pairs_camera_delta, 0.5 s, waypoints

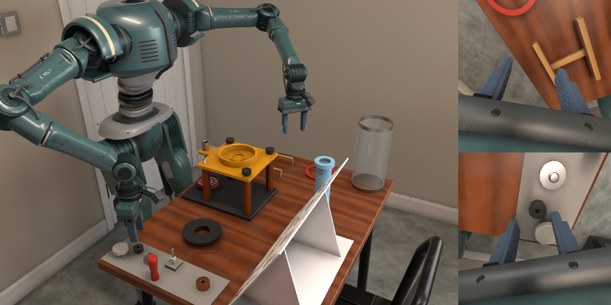R -256 220 1179, 4 88 48, -11 48 -87, 42. L 236 -87 1547, 4 88 48, -96 17 -23, 58. Base. Camera 818, -4 -88 -47

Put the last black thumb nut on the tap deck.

R: position x=-2 y=+26 z=+8 rotation rx=-0.2 ry=-4.0 rz=-2.1 | L: position x=+0 y=+0 z=+0
